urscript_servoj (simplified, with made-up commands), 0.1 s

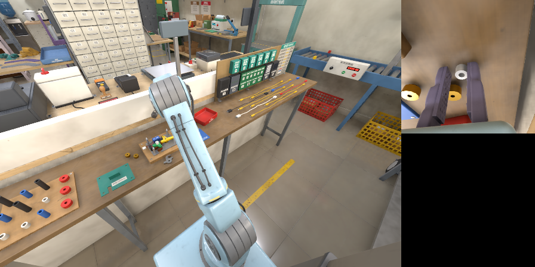R joints 1 42 -20 81 -4 70 46, 636 -132 12, 0 -1 -100, 100 2 0, 21. Torso joints 367. Base. Camera 7 135 541, 60 -44 -67, -59 -81 0
servoj([0.0153, 0.7369, -0.3521, 1.4063, -0.0767, 1.2256, 0.8022])
rq_move(181)
set_torso([0.367])
set_base([0.000, 0.000, 0.0000])

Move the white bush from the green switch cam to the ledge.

servoj([0.0137, 0.7239, -0.3557, 1.3945, -0.0917, 1.2549, 0.7966])
rq_move(157)
set_base([0.000, 0.000, 0.0005])
